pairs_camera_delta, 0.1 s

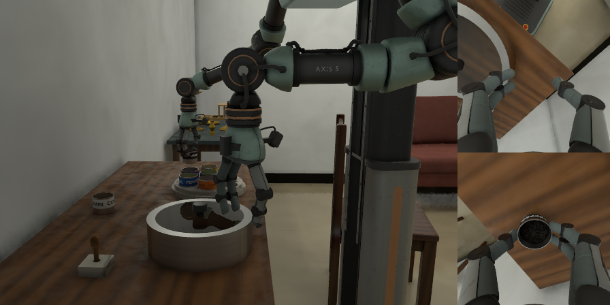R -145 -6 1491, 0 98 21, -45 19 -87, 46, tips 0 -32 145, 12 31 146, -12 31 147. L 24 99 684, 0 98 21, 55 18 -82, 61, tips 0 40 145, 12 -39 146, -12 -38 146. Base. Camera 373, -1 -98 -21

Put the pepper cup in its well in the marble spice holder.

R: position x=+15 y=-16 z=-36 rotation rx=-0.1 ry=-6.4 rz=-1.4 grip=-15 thumb thumb_x=+0 thumb_y=+15 thumb_z=-4 index index_x=+0 index_y=-11 index_z=-3 middle middle_x=+0 middle_y=-13 middle_z=-2 | L: position x=+0 y=+0 z=+0 rotation rx=+0.1 ry=+0.0 rz=+0.1 grip=+1 thumb thumb_x=+0 thumb_y=+0 thumb_z=+0 index index_x=+0 index_y=+0 index_z=+0 middle middle_x=+0 middle_y=+0 middle_z=+0 | base forward=+0 left=+0 turn_left=+0.0
